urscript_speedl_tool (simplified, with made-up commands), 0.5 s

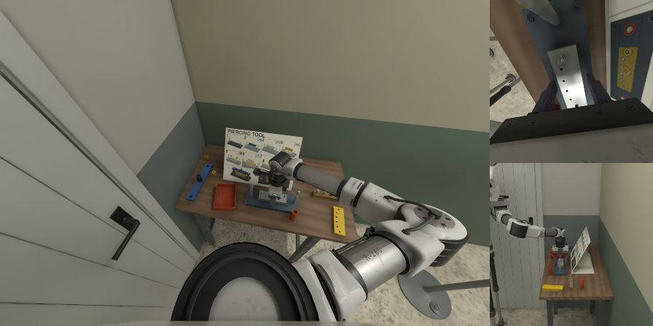R 125 659 379, 0 100 -1, 20 0 98, 57. Base. Head 0 49. Camera 707, 0 75 66, 100 0 0

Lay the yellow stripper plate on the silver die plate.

speedl(in_tool([-0.004, -0.001, -0.072, 0.00, 0.00, 0.02]), a=5)
rq_move(122)
set_base([0.000, 0.000, 0.000])
set_head([0.00, 0.00])
